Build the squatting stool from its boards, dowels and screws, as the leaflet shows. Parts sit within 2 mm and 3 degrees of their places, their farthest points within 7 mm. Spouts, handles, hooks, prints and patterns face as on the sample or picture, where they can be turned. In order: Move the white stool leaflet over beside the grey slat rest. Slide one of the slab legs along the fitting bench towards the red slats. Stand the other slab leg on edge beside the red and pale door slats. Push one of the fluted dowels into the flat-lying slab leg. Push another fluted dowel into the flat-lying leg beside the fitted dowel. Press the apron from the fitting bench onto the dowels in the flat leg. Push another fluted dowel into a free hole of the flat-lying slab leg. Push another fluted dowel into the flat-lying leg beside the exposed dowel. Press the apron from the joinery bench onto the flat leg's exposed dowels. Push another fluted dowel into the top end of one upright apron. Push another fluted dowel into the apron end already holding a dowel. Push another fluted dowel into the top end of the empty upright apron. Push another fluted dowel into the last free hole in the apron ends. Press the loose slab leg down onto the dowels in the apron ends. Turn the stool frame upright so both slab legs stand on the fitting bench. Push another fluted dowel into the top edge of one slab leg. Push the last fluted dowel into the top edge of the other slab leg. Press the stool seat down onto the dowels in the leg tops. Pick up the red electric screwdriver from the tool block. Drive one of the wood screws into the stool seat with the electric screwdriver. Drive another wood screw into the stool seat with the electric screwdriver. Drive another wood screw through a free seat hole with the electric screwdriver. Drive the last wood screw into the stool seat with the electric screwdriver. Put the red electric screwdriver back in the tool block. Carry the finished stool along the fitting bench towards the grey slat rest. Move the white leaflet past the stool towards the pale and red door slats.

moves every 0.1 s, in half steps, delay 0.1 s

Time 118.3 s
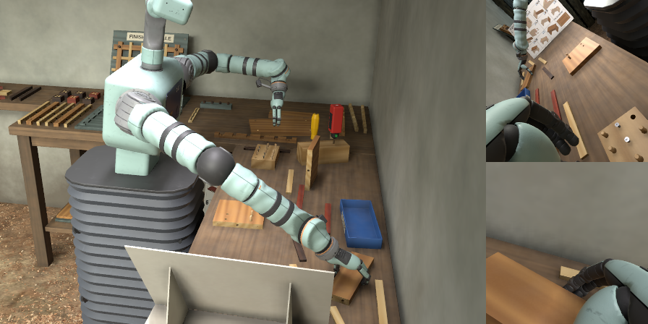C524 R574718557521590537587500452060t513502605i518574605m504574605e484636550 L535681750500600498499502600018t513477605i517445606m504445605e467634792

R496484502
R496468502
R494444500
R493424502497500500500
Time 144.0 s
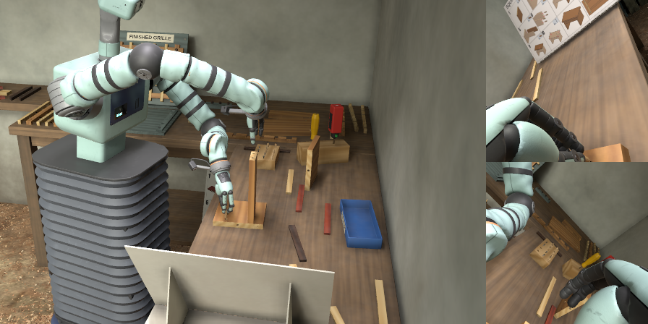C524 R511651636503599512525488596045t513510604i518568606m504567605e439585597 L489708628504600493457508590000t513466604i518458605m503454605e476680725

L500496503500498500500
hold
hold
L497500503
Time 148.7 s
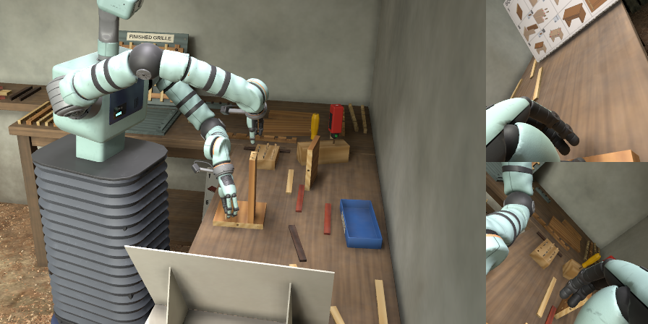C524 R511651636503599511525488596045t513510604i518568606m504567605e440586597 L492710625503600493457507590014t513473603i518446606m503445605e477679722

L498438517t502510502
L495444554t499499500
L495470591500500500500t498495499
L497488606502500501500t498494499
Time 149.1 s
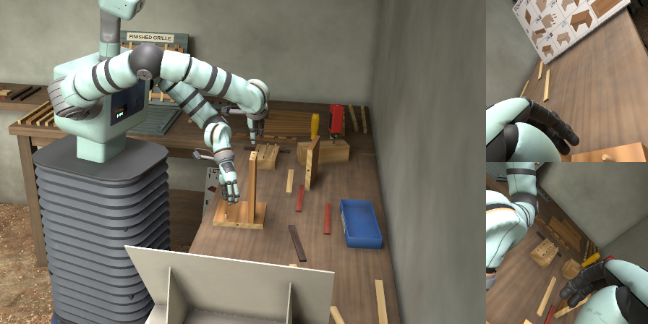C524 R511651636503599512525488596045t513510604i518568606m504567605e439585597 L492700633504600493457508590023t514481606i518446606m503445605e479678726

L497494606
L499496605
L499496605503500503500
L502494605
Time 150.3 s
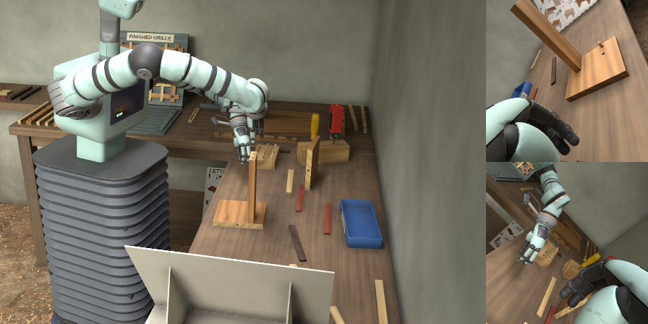C524 R511651636503599512525488596045t513510604i518568606m504567605e439585597 L504698701501600496457504590018t513476605i518446606m503445605e467657790

L565498578503500500500e492458525
L569498576e497466516
L568498575503500500500e499480507
L563498571e502492501
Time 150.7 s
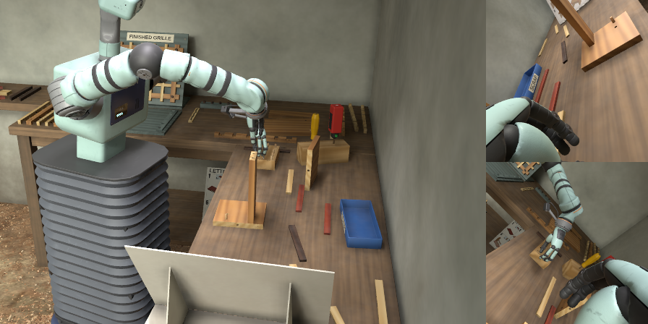C524 R511651636503599512525488596045t513510604i518568606m504567605e439585597 L519698719501600497457503590018t513476605i518446606m503445605e464647797

L555498564503500500500e504498498
L539498547
L522496527
L509496511
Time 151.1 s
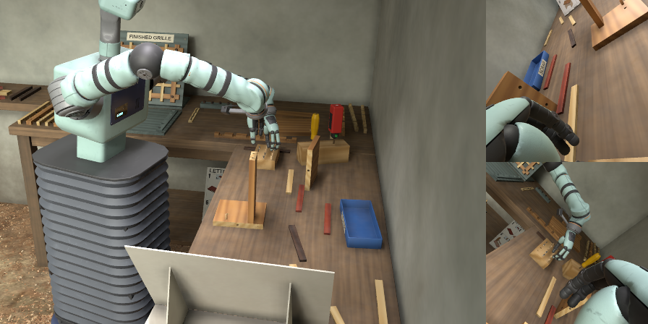C524 R512651636503599511525488596045t513510604i518568606m504567605e439585597 L530698732500600497457502590018t513476605i518446606m503445605e464646797

hold
hold
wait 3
L496496499
hold
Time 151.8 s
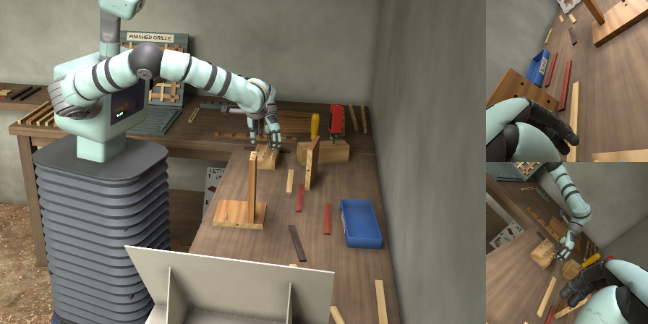C524 R511651636503599511525488596045t513510604i518568606m504567605e439585597 L531698732500600498457502590018t513476605i518446606m503445605e464646797

hold
L496506499
L494518498
L496530499
L496538499501498498500
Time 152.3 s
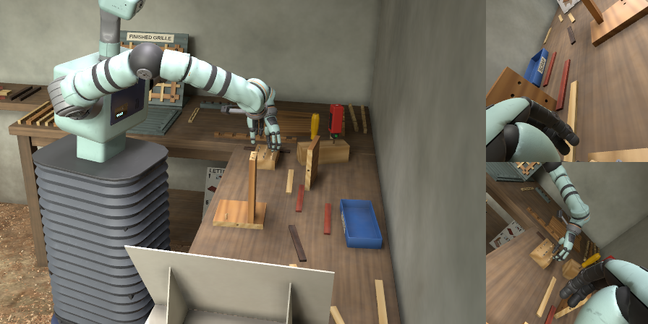C524 R511651636503599511525488596045t513510604i518568606m504567605e439585597 L531701732500600498457502590018t513476605i518446606m503445605e464647797

L496532499
L496518499
L497506500
L497500500
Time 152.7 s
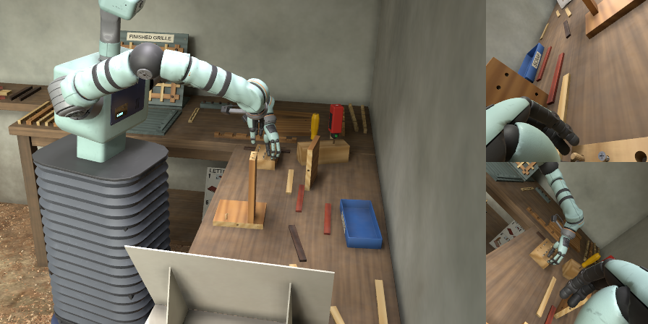C524 R511651636503599511525488596045t513510604i518568606m504567605e439585597 L531708732501600498456502590018t513476605i518446606m503445605e463652796

hold
Lt500497500i500504500m500502500
Lt500494500i500506500m500505500
Li500506500
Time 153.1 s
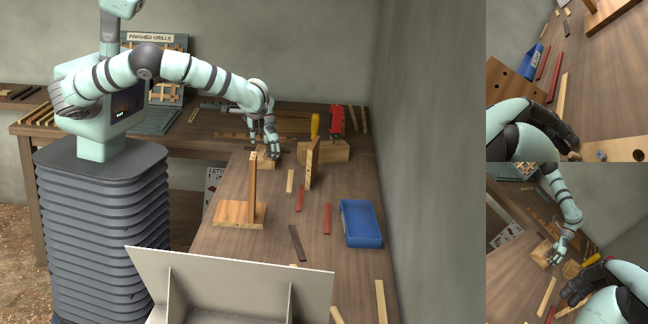C524 R511651636503599511525488596045t513510604i518568606m504567605e439585597 L531708732501600498456502590015t513475605i518447606m503446605e463652796

Lt500494500i500506500m500505500
Lt500494500i500506500m500505500
Lt500494499i500507499m500505500
Lt500494499i500505499m500505500
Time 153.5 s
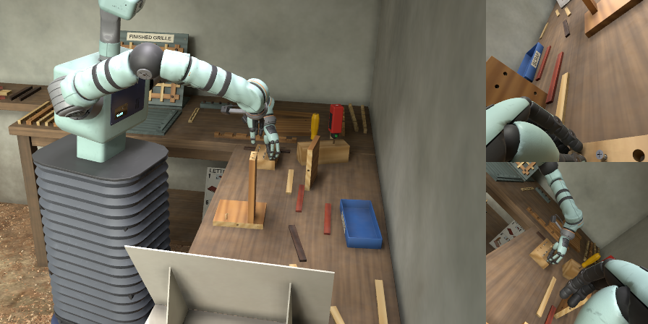C524 R511651636503599511525488596045t513510604i518568606m504567605e439585597 L531708732501600498456502590002t513468605i518454606m503452605e463652796

Lt500497499m501501500
Lt500493498i499503499m501502499
Lm501502498
Lt500493498i499503499m500504498
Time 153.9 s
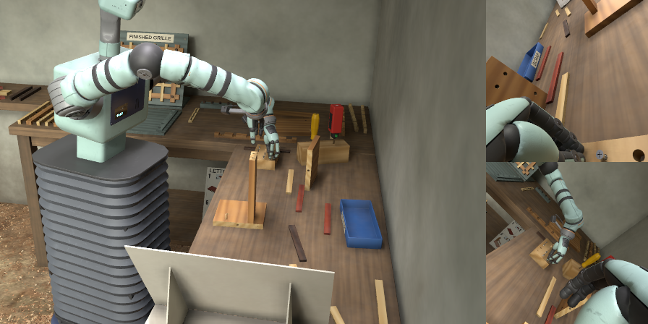C524 R511651636503599511525488596045t513510604i518568606m504567605e439585597 L531708732501600498456502590000t513466605i518458605m503453606e463652796

Lt500494498
Lt500497499i500501499m500502499
Lt500501500i501500500m501500500
Lt500501500i500499500m500499500
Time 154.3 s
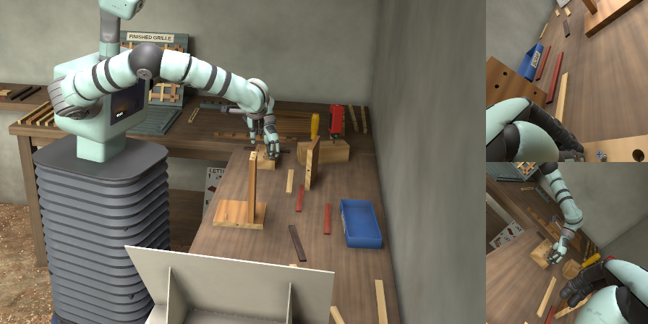C524 R511651636503599511525488596045t513510604i518568606m504567605e439585597 L530708732501600498456502590000t513466605i518458605m503452606e463652796

Lt500502500i500498500m500498500
Lt500502500i500497500m500497500
Lt500503500i500495500m500496500
Lt500506500i500489500m500494500
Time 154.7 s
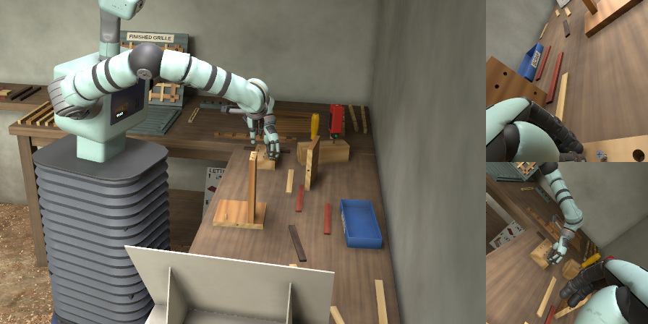C524 R511651636503599511525488596045t513510604i518568606m504567605e439585597 L531708732501600498456502590003t513468605i518456605m503450606e463652796

Li500492501m500497500
hold
Li500499500m500501499
hold
hold
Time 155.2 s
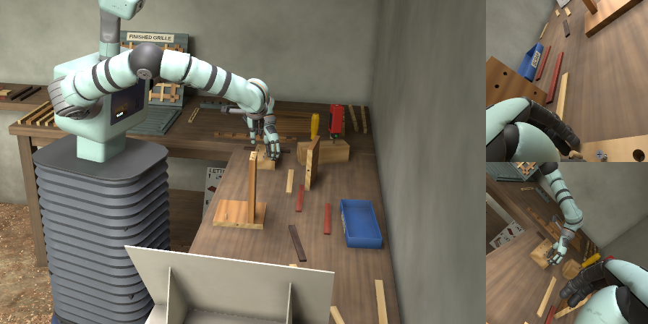C524 R511651636503599511525488596045t513510604i518568606m504567605e439585597 L531708732501600498456502590014t513474605i518448605m503447605e463652796

hold
Li500499500
L498496499
L500496500t500499500i500500501
Lt500494500i500505500m500504500
hold
Lt500494499i500507499m500504500
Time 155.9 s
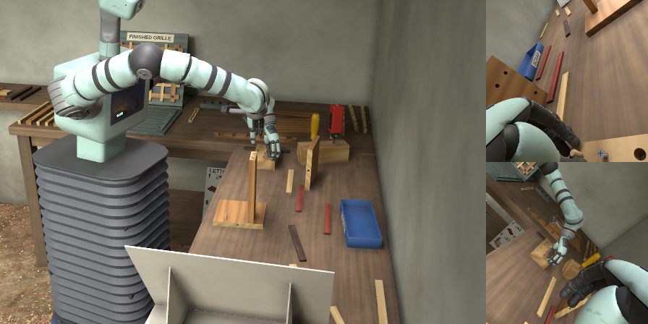C524 R511651636503599511525488596045t513510604i518568606m504567605e439585597 L531708732501600499456502590010t513471605i518449606m503449605e463652796

Lt500494500i500506500m500505500
Li500505500
Lt500501500i500501500m500505500
Lt500497499i500502499m500500499
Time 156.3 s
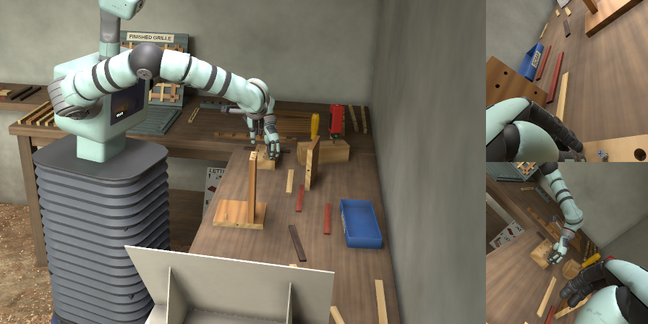C524 R511651636503599511525488596045t513510604i518568606m504567605e439585597 L531708732501600498456502590001t513467605i518455606m503453605e463652796

Lt500492497i499504498m500501499
Lt500493498i499503499m500499500
Lm500501499
Lm500502499
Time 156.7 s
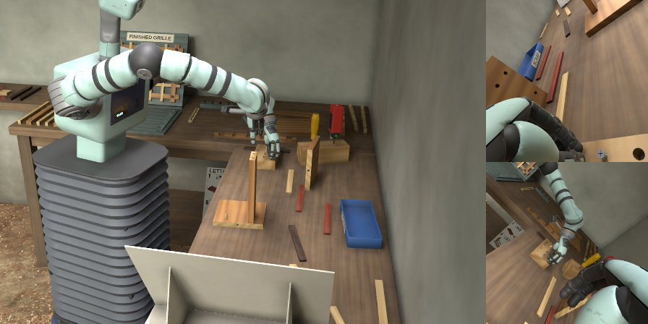C524 R511651636503599511525488596045t513510604i518568606m504567605e439585597 L531708732501600498456502590000t513466605i517456605m503452605e463652796

hold
hold
hold
L498488499
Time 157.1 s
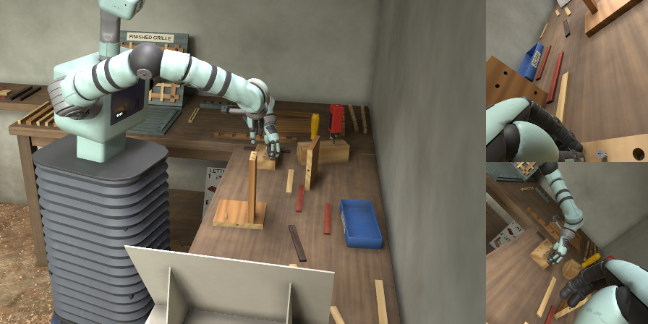C524 R511651636503599511525488596045t513510604i518568606m504567605e439585597 L531708732501600499456502590000t513466605i517456605m503452605e463652796

L498478499m501503499
L497474500
L497470500
L497454497
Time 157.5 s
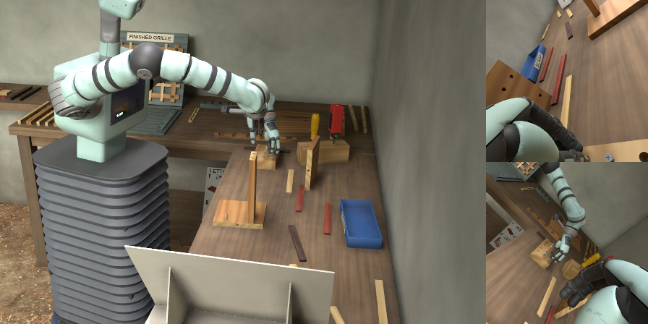C524 R511651636503599511525488596045t513510604i518568606m504567605e439585597 L531704732501600499456502590000t513466605i517456605m503452605e463650796

L493442486t499496499
L477458453
L463480420
L458494405497500500500
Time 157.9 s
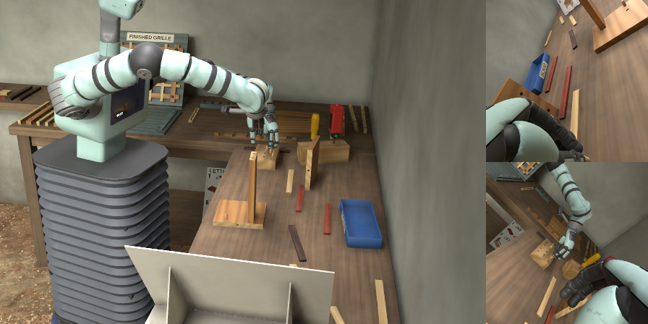C524 R511651636503599511525488596045t513510604i518568606m504567605e439585597 L528696725501600499456502590000t513466605i517456605m504452605e465644797

L456500401t500495498e525540466
L455502400t500494497i500502499
L454504401496500499500
L454504401t500494498m500504498
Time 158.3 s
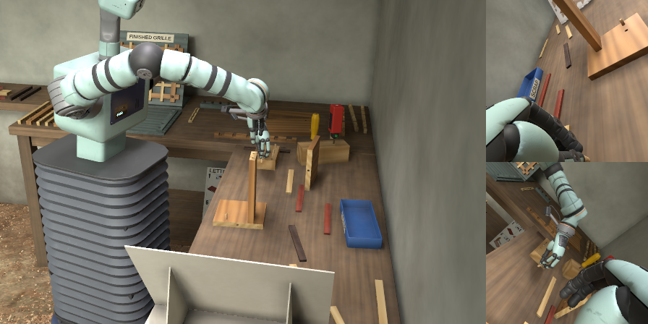C524 R511651636503599511525488596045t513510604i518568606m504567605e439585597 L519697703501600498456503590000t513465604i517456605m504452605e471651790

L455502402
L456502401498502499500e528554429
L455504400e523556422
L455504400497500500500t499496499i500501500
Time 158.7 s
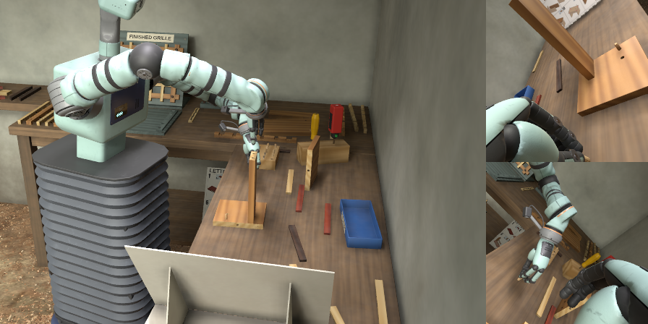C524 R511651636503599511525488596045t513510604i518568606m504567605e439585597 L509698681502600496457504590000t513465604i517456605m503452605e477662776

L455502402496500499500t499497499m500503499
L455502402t499496499
L455502402498500499500t499495498
L455504402498500499500t500494498i500502499m501504498
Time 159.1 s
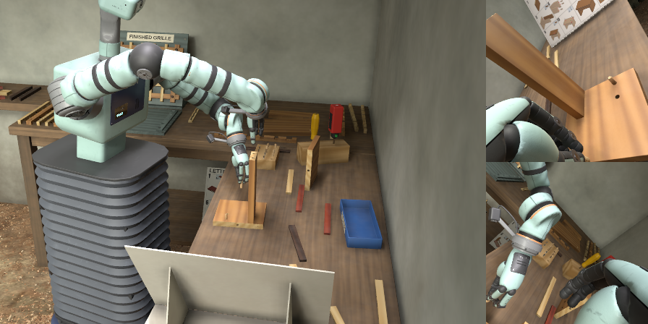C524 R511651636503599511525488596045t513510604i518568606m504567605e439585597 L500700659502600495457506590000t513466604i518456605m503452605e481671757

L455506405
L460516418498500499500
L470528434t499495498i500501500
L483532464497500500500
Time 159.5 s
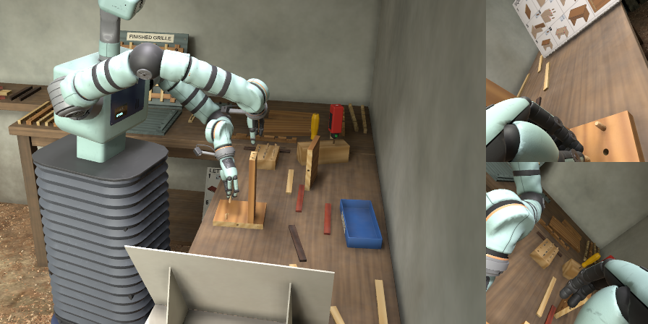C524 R511651636503599512525488596045t513510604i518568606m504567605e439585597 L491703639503600494457506590000t513465604i518457605m504452605e481677737

L494528492
L497516503498500499500t499496499
Lt499497499i499500500m500503499
hold
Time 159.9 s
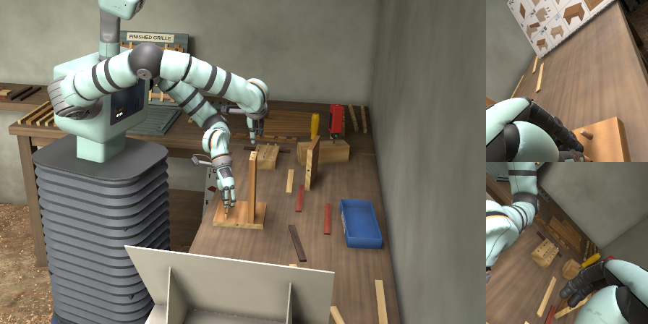C524 R511651636503599512525488596045t513510604i518568606m504567605e439585597 L490708636503600493457507590000t513465604i518457605m504452605e478680733

Lm500504498
hold
hold
hold
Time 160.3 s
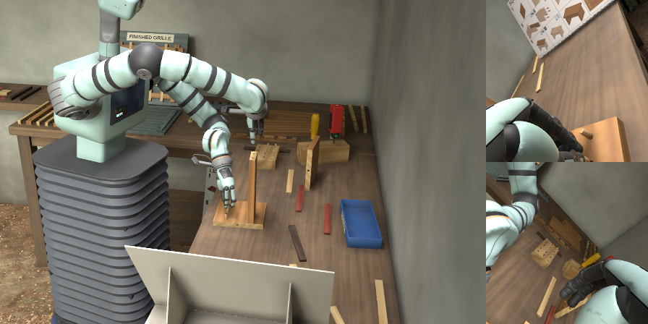C524 R511651636503599512525488596045t513510604i518568606m504567605e439585597 L490708636503600493457508590000t513466604i517457605m503452605e478680733

L500496503
hold
hold
hold
L496500499
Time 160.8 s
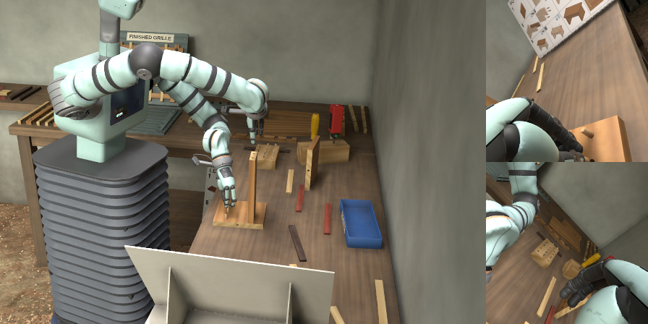C524 R511651636503599512525488596045t513510604i518568606m504567605e439585597 L490708637503600493457508590000t513466604i517457605m503453605e478680733

L493502499
L494502500
L500502500
L500502500
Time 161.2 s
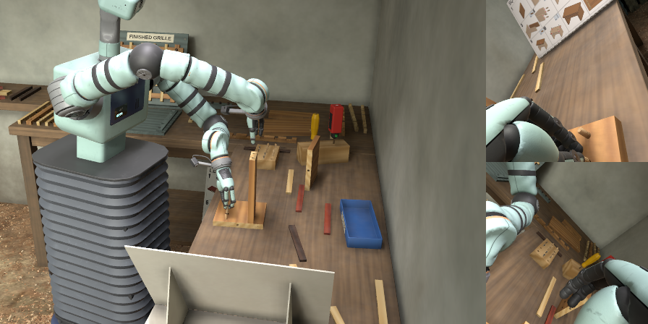C524 R511651636503599512525488596045t513510604i518568606m504567605e439585597 L490709636503600493457508590000t513466604i517457605m503453605e478680733

L497502500
hold
hold
hold
L500500500
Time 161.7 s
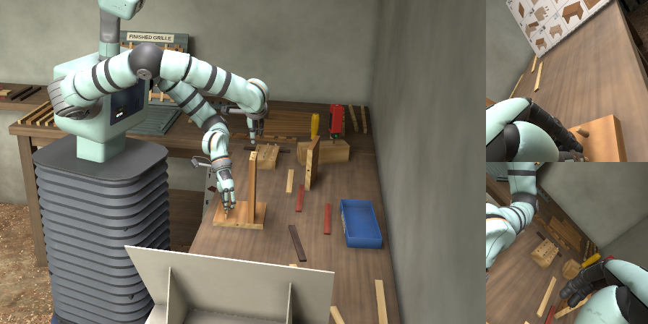C524 R511651636503599512525488596045t513510604i518568606m504567605e439585597 L490710636503600493457508590000t513466604i517457605m503453605e477680733

Lt499497499m500502499
Lt500499500m500501500
L497498500t500501500i500499500m500499500
Lt500501500i500498500m500498500
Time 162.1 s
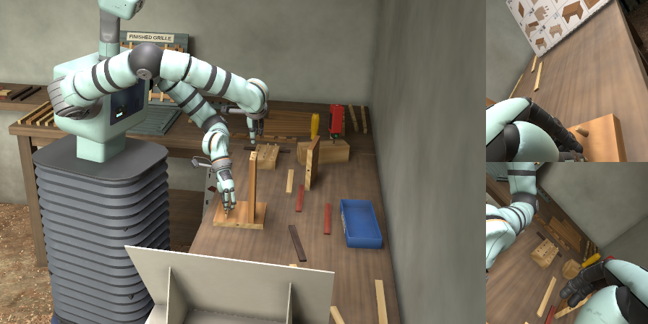C524 R511651636503599512525488596045t513510604i518568606m504567605e439585597 L490710636503600493457508590000t513467605i517457605m503452605e477680733

Lt500502500i500497500m500498500
L499498502t500502500i500496500m500497500
Lt500506500i500492500m500495500
Lt500507500i500491500m500494500
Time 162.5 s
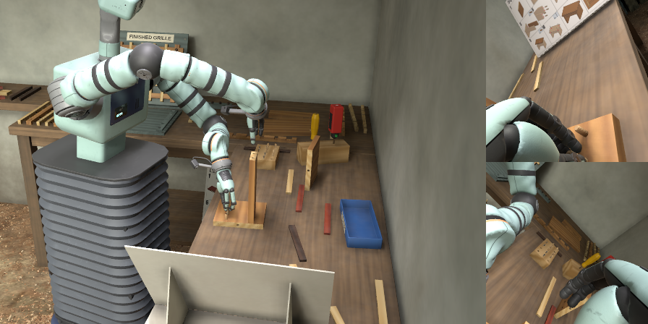C524 R511651636503599512525488596045t513510604i518568606m504567605e439585597 L490711636503600493457508590005t513469605i517454605m503449605e477680733

Lm500497500
hold
Lt500502500
Li501500500
L497492500
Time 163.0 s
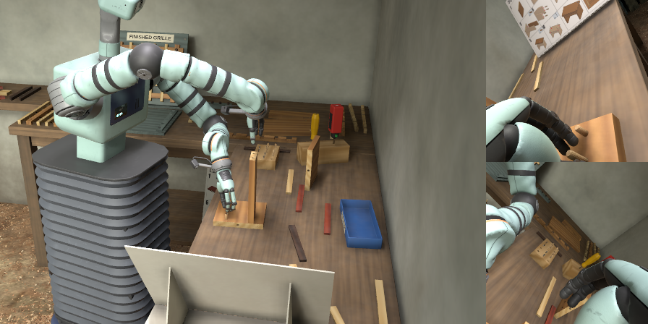C524 R511651636503599512525488596045t513510604i518568606m504567605e439585597 L490711636503600493457508590017t512475605i517446605m503445605e477680733

L497476500
L501464498
L508472491
L513486482
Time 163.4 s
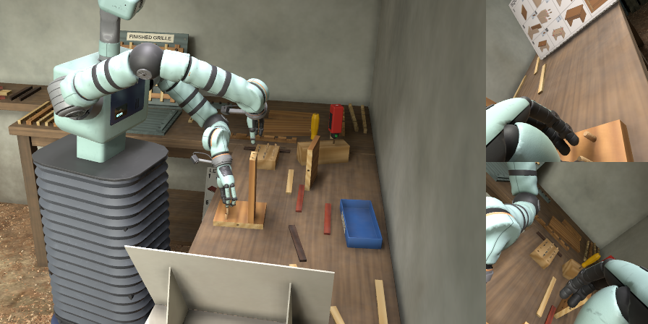C524 R511651636503599512525488596045t513510604i518568606m504567605e439585597 L490706636503600493457508590017t512476605i518446605m503445605e478679733

L512494484
L506500490
L501506496
L498512499
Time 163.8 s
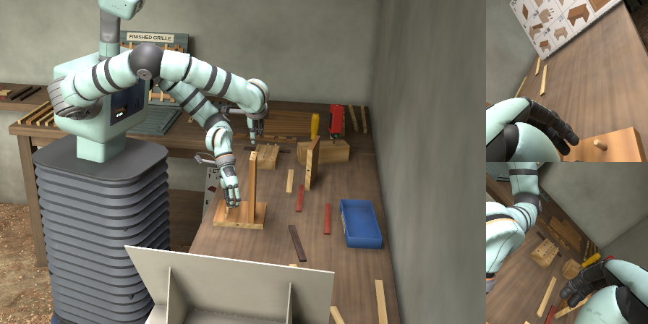C524 R511651636503599512525488596045t513510604i518568606m504567605e439585597 L493706633503600493457507590017t512476605i518446605m503445605e480678730

L497520503
L496526505
L496530505
L499532504
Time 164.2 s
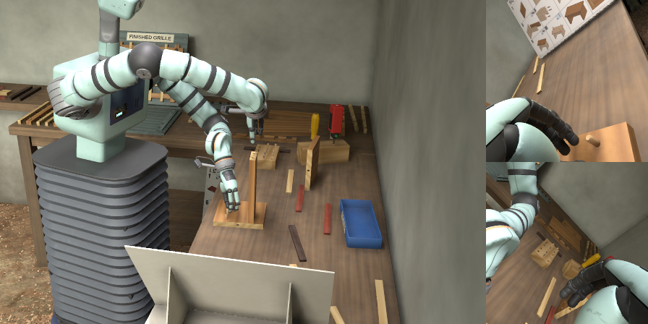C524 R511651636503599511525488596045t513510604i518568606m504567605e439585597 L492709633503600493457508590015t512474604i518446605m503445605e479679730

L500530503t502503501
Lt502505502
Lt502507502
Lt503508503
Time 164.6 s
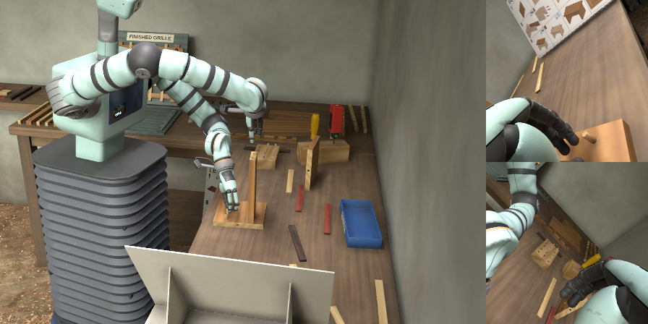C524 R511651637503599511525488596045t513510604i518568606m504567605e440586597 L492710634503600493457508590013t511471602i518446605m503445605e478679730

L501526498t503509503
L501516498t503509504
L501500498t503510504
L502470501t503510503
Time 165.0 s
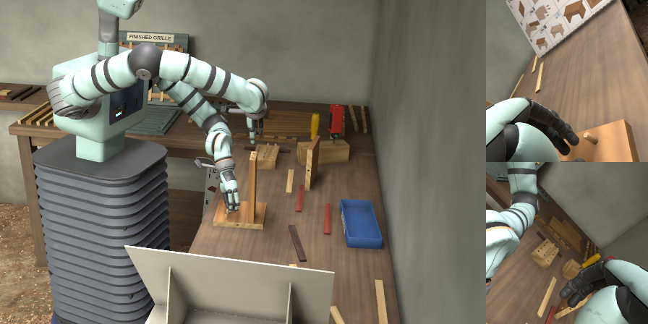C524 R511651636503599511525488596045t513510604i518568606m504567605e440586597 L493709633503600494457507590015t513473604i518446605m503445605e479679730

L501438511497496500500t502510502
L503428542496488499500t499500499
L507438575494480500500t498495499
L511452591495476503500
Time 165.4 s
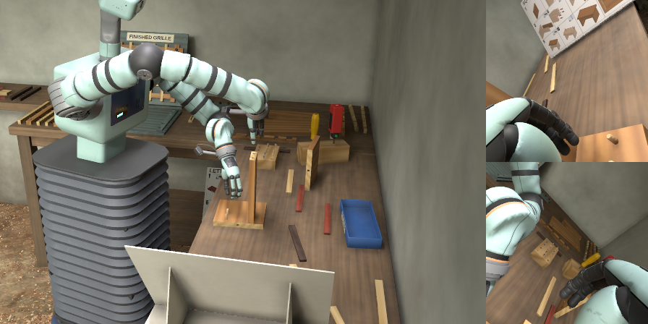C524 R511651636503599512525488596045t513510604i518568606m504567605e439585597 L494698639503600492451509587022t514481606i518446605m503445605e481677733

L515460595495474503500t499496499
L521466595496472502500
L525470593496470502500
L530480590495468503500
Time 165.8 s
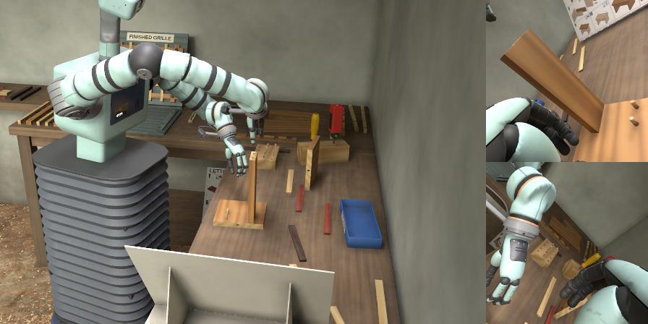C524 R511651636503599512525488596045t513510604i518568606m504567605e439585597 L498690660503599488434512575018t513476604i518446605m503445605e479676750

L536490587493466502500
L537494583493464502500
L537496580493464502500
L535498578493464502500
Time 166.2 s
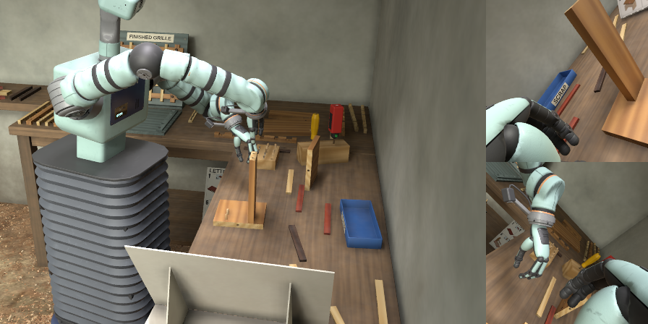C524 R511651636503599512525488596045t513510604i518568606m504567605e439585597 L506688679505598483417514554017t513476604i518446605m503445605e474675766

L532500579494464500500
L532500579493464499500
L539498577493464499500
L552498574493466499500
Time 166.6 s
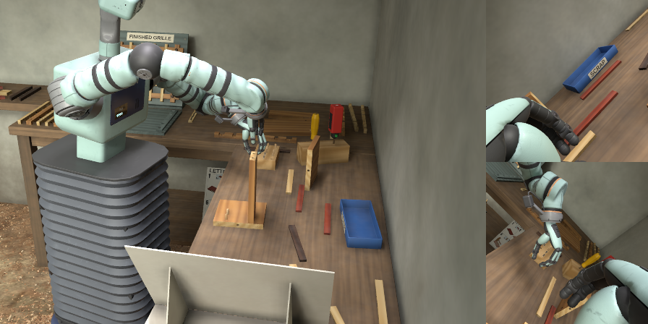C524 R511651636503599512525488596045t513510604i518568606m504567605e439585597 L514688696510597479406516529017t513476604i518446605m503445605e466673779

L561498569494466498500
L564498561494468498500
L559498551496472499500
L542498537497480497500
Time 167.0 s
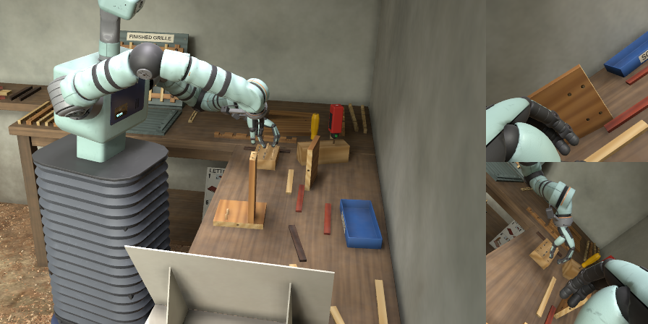C524 R511651636503599511525488596045t513510604i518568606m504567605e439585597 L528688711516596476402517504017t513476604i518446605m503445605e461671784

L526496522498488499500
L511496509
hold
hold
